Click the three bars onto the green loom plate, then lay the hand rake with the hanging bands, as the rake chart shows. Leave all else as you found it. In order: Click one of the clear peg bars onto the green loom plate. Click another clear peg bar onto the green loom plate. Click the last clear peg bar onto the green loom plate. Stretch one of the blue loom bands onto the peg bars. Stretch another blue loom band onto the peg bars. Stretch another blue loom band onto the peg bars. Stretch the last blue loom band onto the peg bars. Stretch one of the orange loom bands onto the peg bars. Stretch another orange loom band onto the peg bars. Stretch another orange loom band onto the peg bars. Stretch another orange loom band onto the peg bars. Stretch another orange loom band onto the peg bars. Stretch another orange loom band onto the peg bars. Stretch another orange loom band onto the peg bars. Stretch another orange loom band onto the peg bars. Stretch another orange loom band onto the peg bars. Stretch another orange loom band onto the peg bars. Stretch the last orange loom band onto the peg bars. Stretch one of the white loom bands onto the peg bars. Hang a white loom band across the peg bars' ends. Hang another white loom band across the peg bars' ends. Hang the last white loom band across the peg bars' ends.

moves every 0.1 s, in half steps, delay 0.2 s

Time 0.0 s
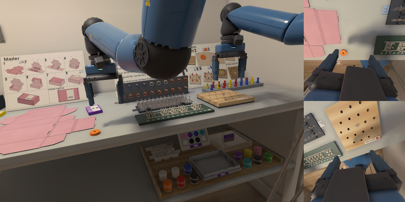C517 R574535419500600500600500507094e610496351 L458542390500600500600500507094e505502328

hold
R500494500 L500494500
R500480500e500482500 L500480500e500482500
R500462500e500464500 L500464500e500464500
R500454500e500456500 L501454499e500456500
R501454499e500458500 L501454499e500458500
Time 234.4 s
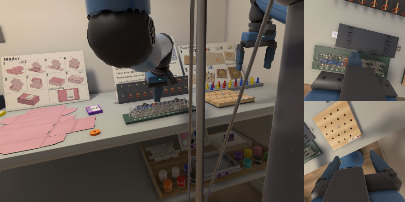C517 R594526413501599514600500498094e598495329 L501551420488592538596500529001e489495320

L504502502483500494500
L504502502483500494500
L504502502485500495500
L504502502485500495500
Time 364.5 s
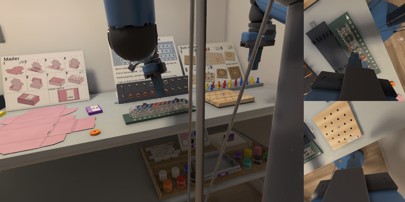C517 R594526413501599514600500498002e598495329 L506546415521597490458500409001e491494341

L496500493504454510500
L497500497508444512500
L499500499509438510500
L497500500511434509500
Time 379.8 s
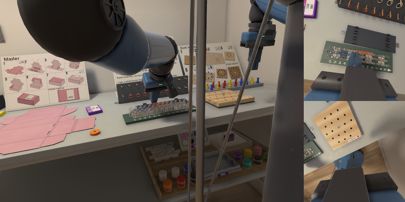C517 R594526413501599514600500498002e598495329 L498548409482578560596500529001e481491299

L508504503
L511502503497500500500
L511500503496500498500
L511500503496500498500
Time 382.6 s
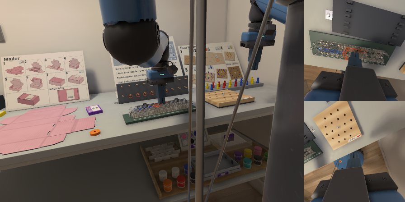C517 R594526413501599514600500498002e598495329 L506552412499600503596500529001e492495332

L505500490500504500500
L505500493500512500500
L506500495500522500500
L506500497500534500500
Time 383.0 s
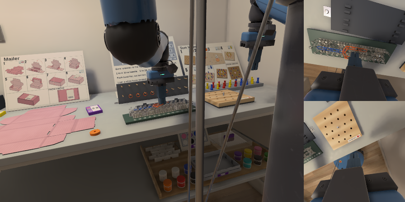C517 R594526413501599514600500498002e598495329 L506553411500600500596500528001e492495332

L507500499500550500500
L507500499500562500500
L509500498500570500500
L510500496500572500500
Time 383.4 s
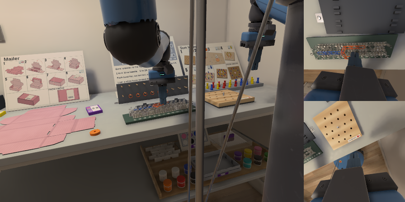C517 R594526413501599514600500498002e598495329 L507553410500600500600500507001e492495332

L509500495500572500500
L507500493499572499500
L507500493499572499500
L507500493500572500500
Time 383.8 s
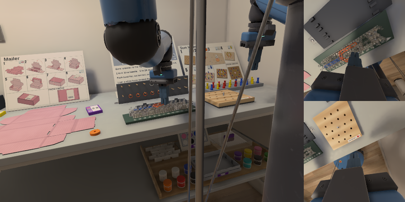C517 R594526413501599514600500498002e598495329 L509553410500600500586501449001e492495331

L505500493500572500500
L503500492500572500500
L505500490500572500500
L502500490500570500500
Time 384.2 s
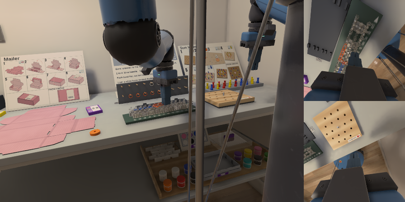C517 R594526413501599514600500498002e598495329 L510553408500600500546500411001e492495330

L500498492500562497500
L500498492499550496500
L502498496498528489500
L500498500497510481500
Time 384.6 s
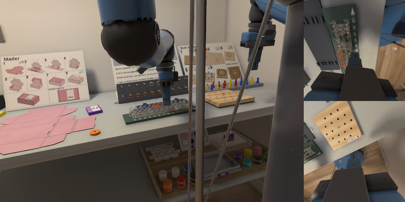C517 R594526413501599514600500498002e598495329 L510553406500600500495500400001e492495328

L500498500495504480500
L500498500497502481500
L500498500497500481500
L499498499497502479500
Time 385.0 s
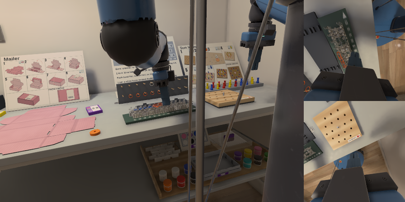C517 R594526413501599514600500498002e598495329 L510552406512599497481499402001e491495329

L500498500497502479500
L500500500495502480500
L499500499495502480500
L499498499497502479500
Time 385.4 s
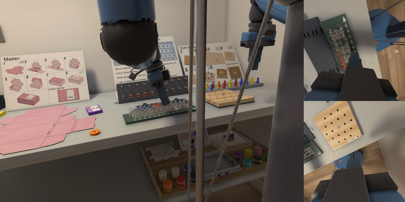C517 R594526413501599514600500498002e598495329 L510552406527596494480500402001e491495329

L500498500498502480500
L500498500497502481500
L500500497496500487500
L499500493499500493500
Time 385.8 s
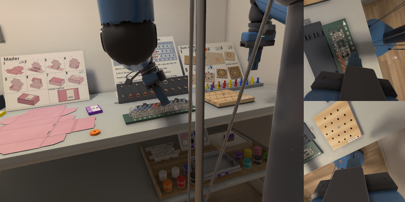C517 R594526413501599514600500498002e598495329 L510552406540591491478500402001e491495331

L499500490
L499500490
hold
hold
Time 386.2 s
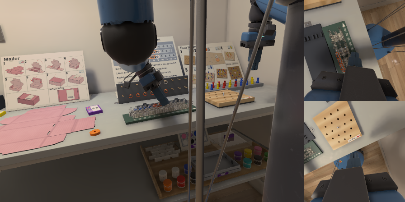C517 R594526413501599514600500498002e598495329 L510552405547588489478500403001e490495332

hold
L500500497500500500507
hold
hold
hold
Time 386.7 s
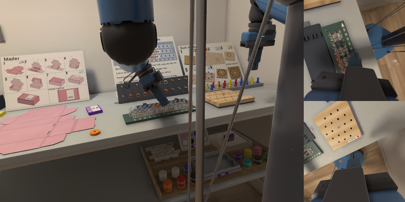C517 R594526413501599514600500498002e598495329 L510552404547588490478500403001e490495331

L501500501
L503498506
L504498510
L504498510
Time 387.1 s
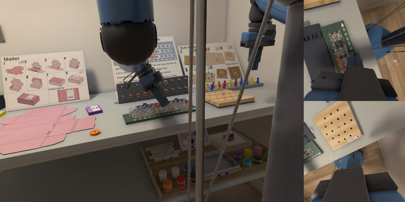C517 R594526413501599514600500498002e598495329 L510552404547588490478500403005e490495331

L501496507
L500494503
L503496500501506504500
L503498497504518510500
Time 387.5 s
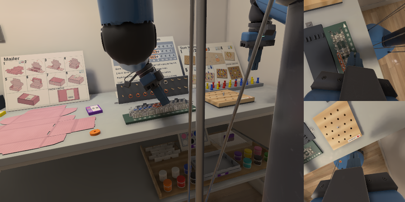C517 R594526413501599514600500498002e598495329 L510551406547588489477500403005e490495333

L502498496506530516500
L502500496509540522500
L503498497508538520500
L500494497505526514500
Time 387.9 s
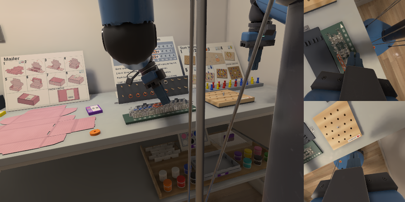C517 R594526413501599514600500498002e598495329 L510551406541590487468501405005e491495334

L497494500504502502500
L496496501505472490500
L493498504505452482500
L490498504504442475500
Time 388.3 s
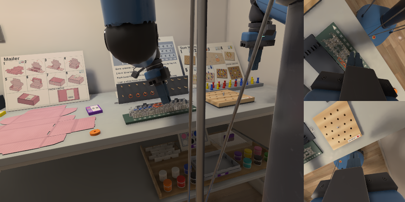C517 R594526413501599514600500498002e598495329 L511550405526595484448501415005e491495334

L487498507501438469500
L488498508496440466500
L490498507493444466500
L488498505494452467500
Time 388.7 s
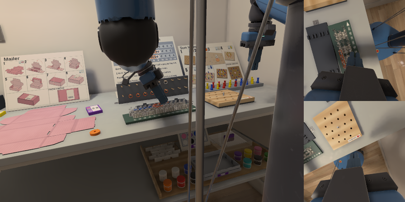C517 R594526413501599514600500498002e598495329 L508550406547588503490509401005e491495326

L490500504495466474500
L496506501496482487500
L499512499
L500514500
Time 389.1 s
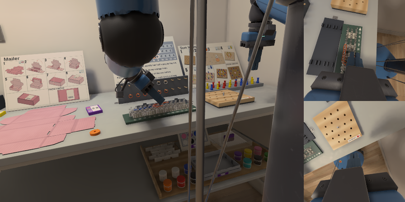C517 R594526413501599514600500498002e598495329 L506549408562576518524502403005e493495321

L500512500500500500500
hold
L499498501
L499490501
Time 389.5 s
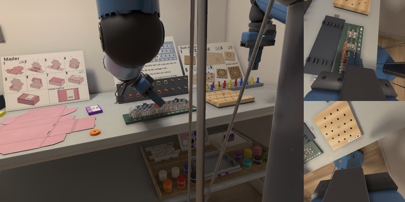C517 R594526413501599514600500498002e598495329 L506552408564574520529500404005e493495321

L499482501
L500480500
L500484500
hold
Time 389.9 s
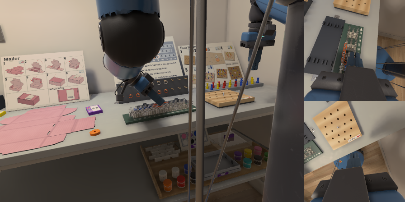C517 R594526413501599514600500498002e598495329 L506550408564574520529500404005e493495321

hold
hold
L497480506494494500495
L493464510489484500500
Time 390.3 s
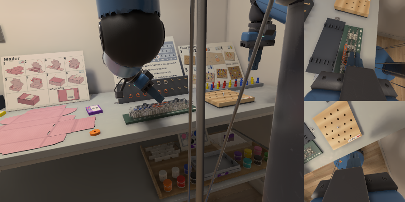C517 R594526413501599514600500498002e598495329 L506548408564574520529500404005e493495321

L484470521477466502500
L475484532466450501500
L472492537465442500500
L469498537465440500500
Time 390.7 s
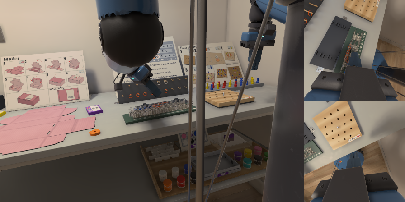C517 R594526413501599514600500498002e598495329 L503542411559578522547488413000e492495322

L467498535466438499500
L467498535470436497500
L468498533473436497500
L466496531473436497500
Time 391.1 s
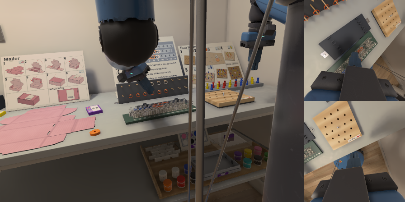C517 R594526413501599514600500498002e598495329 L496542420548584526580469449000e491495327

L466496531476434498500
L465498530478434496500
L466498528480434494500
L466496526483432494500
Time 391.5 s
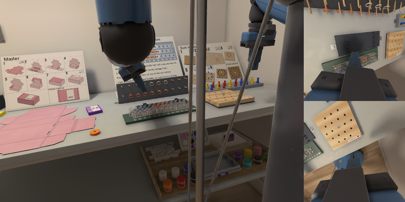C517 R594526413501599514600500498002e598495329 L489541427536588530593462501000e489495332

L466496526486432494500
L468496524488432492500
L468496524490430493500
L469496523492430491500
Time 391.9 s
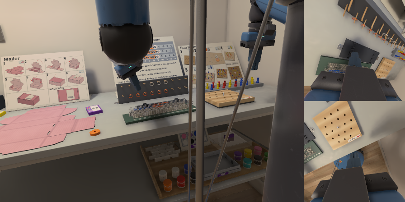C517 R594526413501599514600500498002e598495329 L481541433524591534577461551000e488495336

L469496523495430491500
L471496521496430490500
L474496522499432490500
L474496522502432490512
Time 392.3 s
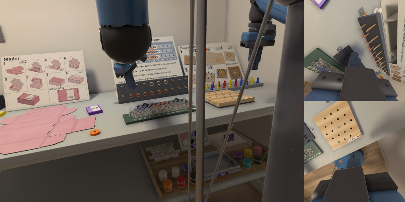C517 R594526413501599514600500498002e598495329 L474540438510592538536461585000e488494338

L475502523503436489500
L478510523505444490500
L485522522505462493500
L489530521504480496500
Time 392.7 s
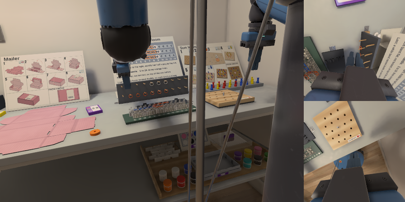C517 R594526413501599514600500498002e598495329 L469540444498591541488459590012e488494341

L494532520501492499500
L497530514
L500518508
hold
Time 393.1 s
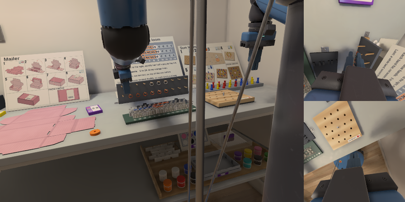C517 R594526413501599514600500498002e598495329 L467547448494591542474458587012e487493345

hold
hold
hold
hold
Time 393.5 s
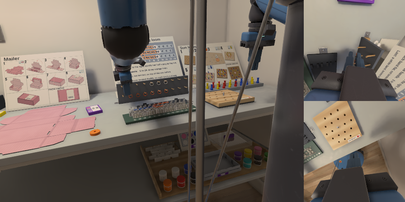C517 R594526413501599514600500498002e598495329 L467548449494591542474458587012e487493346

L495504513500498500500
L492510524
L492512527
L492512524501500499500
L494514517
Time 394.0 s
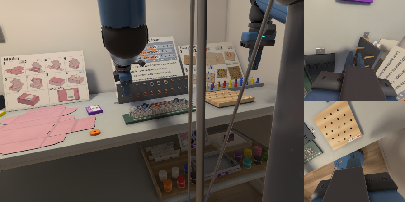C517 R594526413501599514600500498002e598495329 L466550451494591542474458587012e486492349

L497514508
L498514504
L500512506
L500512506500500500497
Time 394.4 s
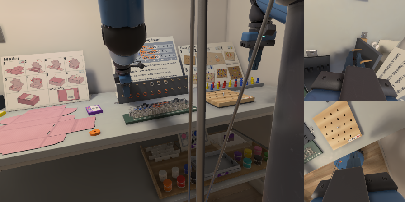C517 R594526413501599514600500498002e598495329 L465552455494590542474458587012e485491353

hold
hold
hold
hold
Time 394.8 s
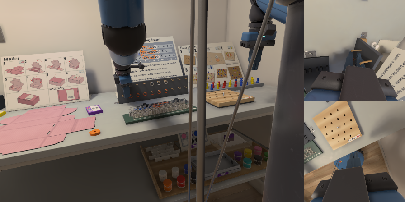C517 R594526413500599514600500498002e598495329 L465553456494590543474457586012e485491353

hold
hold
hold
L501506499499500499496
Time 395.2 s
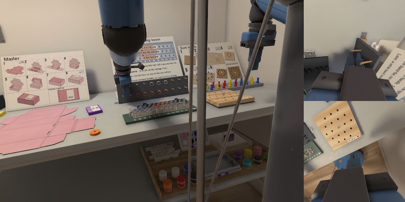C517 R594526413501599514600500498002e598495329 L465553456494590543474457586009e485491353

L500506497
hold
hold
hold
L497502494499500501500
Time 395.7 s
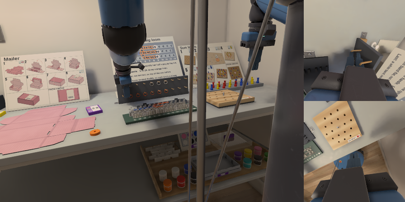C517 R594526413501599514600500498002e598495329 L465553456494590543473457586008e485491354

hold
hold
hold
hold
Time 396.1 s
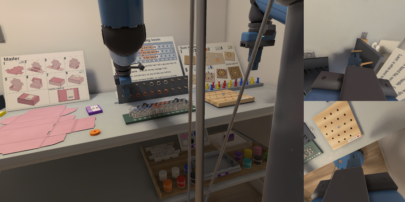C517 R594526413501599514600500498002e598495329 L465554456494590543474457587001e485491354

L500494497
L503490494
L505490487
L507496478
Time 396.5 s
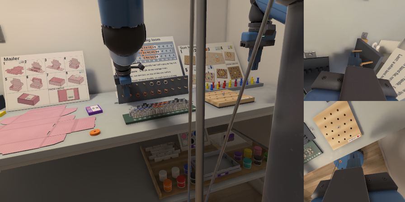C517 R594526413501599514600500498002e598495329 L465554456494590542474458587001e485491353

L508498471499500499500
L508500471496496498500
L511500474486488494500
L514498477476482489500
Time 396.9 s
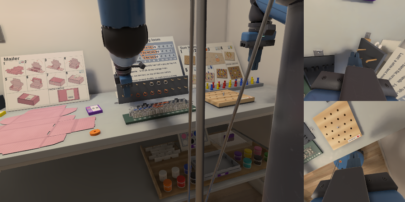C517 R594526413501599514600500498002e598495329 L466552451494591542473458587001e486492349

L515496478471474486500
L517496477467470487500
L515496478465470489500
L518496478468474492500
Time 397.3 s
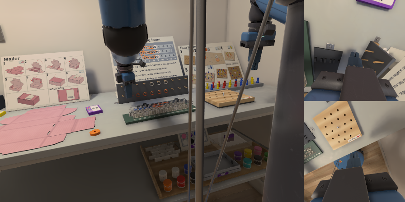C517 R594526413501599514600500498002e598495329 L469552445497597524456477587001e486491352

L518494478475480496500
L518494478482488501500
L518494475489494502500
L518496475494498503500
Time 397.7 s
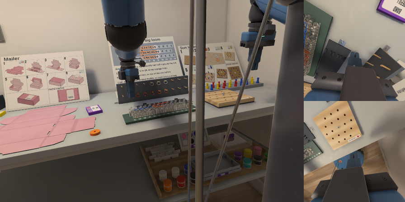C517 R594526413501599514600500498002e598495329 L473551441499600502440498580001e486488360

L518496475496500504500
L518496478497500506500
L516496479497500506500
L516496479496500504500
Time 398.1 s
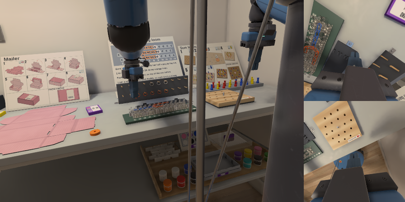C517 R594526413501599514600500498002e598495329 L477550435496600497439500579001e487489358

L518496478496500504500
L519496477
L517496477497500503500
L517494477496500504500
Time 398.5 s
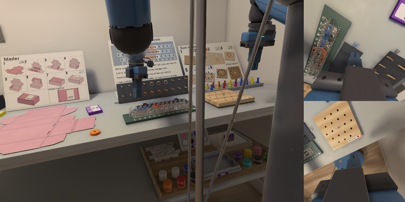C517 R594526413501599514600500498002e598495329 L481549430492600494439500579001e489491354

L518496478496500504500
L518496478496500504500
L518496478496500504500
L518496478497500506500
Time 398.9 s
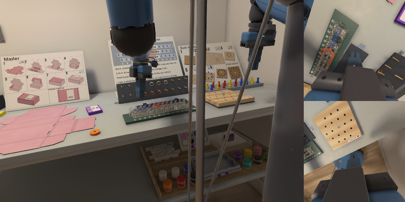C517 R594526413501599514600500498002e598495329 L484548426490599492439500579001e491492351

L518496475497500506500
L517496477496500504500
L518496478496500504500
L516496479497500503500
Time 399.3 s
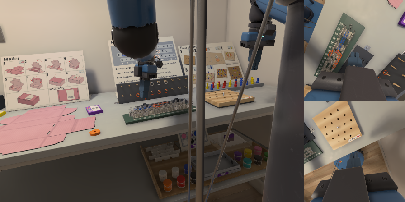C517 R594526413501599514600500498002e598495329 L488548420485598489439499579001e492493347

L516496479497500503500
L518496478496500504500
L519496477496504504500
L515496478500510503500
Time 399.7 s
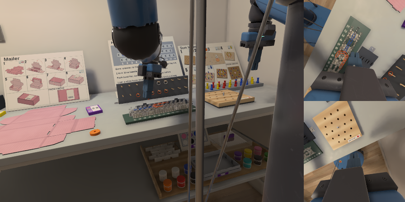C517 R594526413501599514600500498002e598495329 L492547416482598487439500579001e493493344

L512496484503524500500
L507498490506538497500
L504500496510552496500
L503500497511560498500
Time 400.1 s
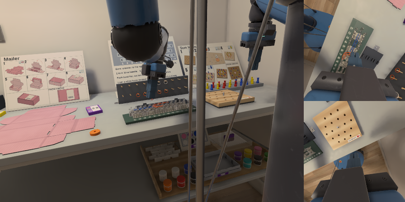C517 R594526413501599514600500498002e598495329 L495546412479597490450499587001e493494340

L504498499513562502500
L506498497513564505500
L506496497513564505497
L506496497512562508500
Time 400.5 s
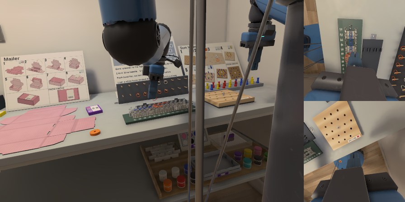C517 R594526413501599514600500498002e598495330 L496546411479598506488492599001e492495330

L507496499515562513500
L509496495513562518509
L510496491513566520500
L512498484513566523500
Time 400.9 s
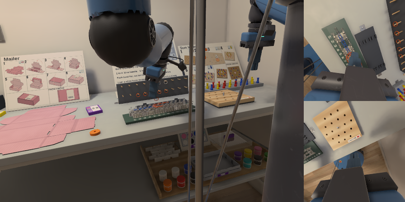C517 R594526413501599514600500498002e598495330 L498545413480594528541482589000e489495320

L510496488515560525500
L512494492513556526500
L510496493512550527500
L509498492510544526500
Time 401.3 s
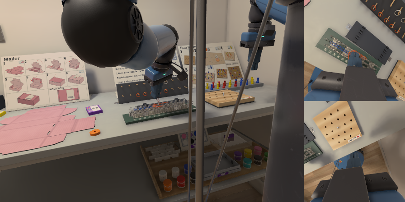C517 R594526413501599514600500498002e598495330 L500545411481588544576485563001e485493309

L507500493508532520500
L504504496507520513500
L502512496503510506500
L500512500
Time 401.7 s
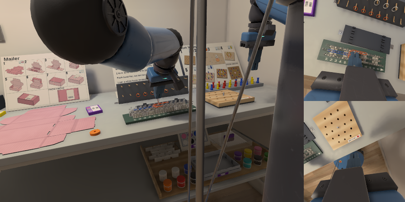C517 R594526413501599514600500498002e598495329 L502544410482580558595498532001e481492303

hold
hold
hold
hold
